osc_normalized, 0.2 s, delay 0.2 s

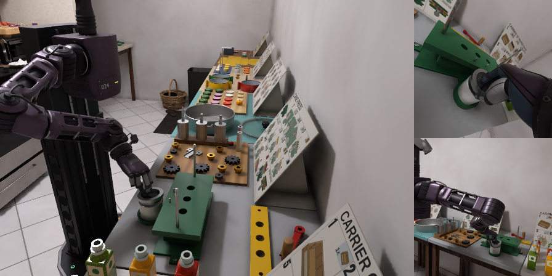R 435 -269 899, 18 -9 -98, 95 -26 19, 5, tips 13 31 105, 20 49 105, 6 48 106, -9 36 47, -18 35 42. Base. Camera 874 -845 1408, -35 83 -43, 92 39 2

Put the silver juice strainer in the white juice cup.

[-0.017, 0.007, -0.001, 0.000, 0.000, 0.000, 1.00, 0.000, 0.000, 0.000, 0.000, 0.000, 0.000, 0.000, 0.000, 0.000, 0.000, 0.000, 0.000, 0.000, 0.000, 0.000, 0.000, 0.000, 0.000]
